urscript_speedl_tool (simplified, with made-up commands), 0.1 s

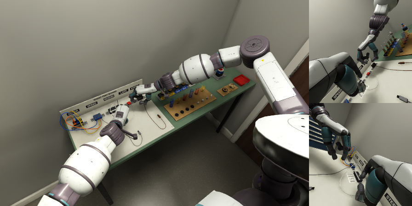R -68 838 716, -35 93 -9, -94 -35 5, 8, tips 24 38 134, 26 79 135, 9 54 93. L -129 814 586, -3 89 45, -5 45 -89, 9, tips 21 -37 153, 23 -78 155, 9 -55 93. Base. Camera 1769, 4 76 65, 100 -5 0

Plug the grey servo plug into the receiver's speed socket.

right: speedl(in_tool([0.082, 0.002, 0.018, 0.29, 0.26, -0.27]), a=5)
right: rq_move(237)
right: set_thumb([0.000, 0.000, 0.000])
right: set_index([0.000, 0.000, 0.000])
right: set_middle([0.000, 0.000, 0.000])
left: speedl(in_tool([0.082, 0.054, -0.039, 0.05, -0.44, 0.55]), a=5)
left: rq_move(236)
left: set_thumb([0.000, 0.000, 0.000])
left: set_index([0.000, 0.000, 0.000])
left: set_middle([0.000, 0.000, 0.000])
set_base([0.000, 0.000, 0.00])
